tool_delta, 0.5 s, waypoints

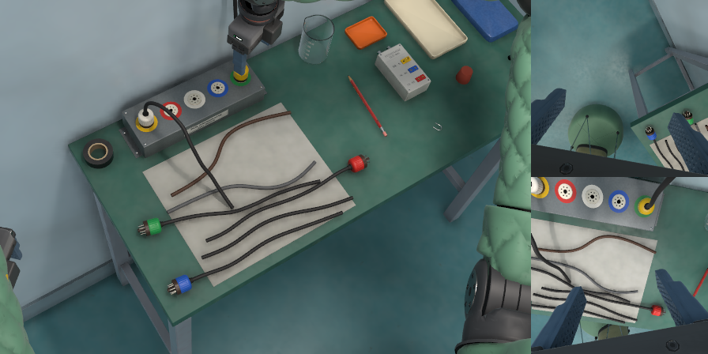R 75 1147 825, 1 100 0, 57 -1 82, 75. L -304 1106 342, 0 100 0, 22 0 98, 110. Camera 1424, 8 89 44, 100 -9 0

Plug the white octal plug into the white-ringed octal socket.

R574404559501500576500 L501501501500500500500
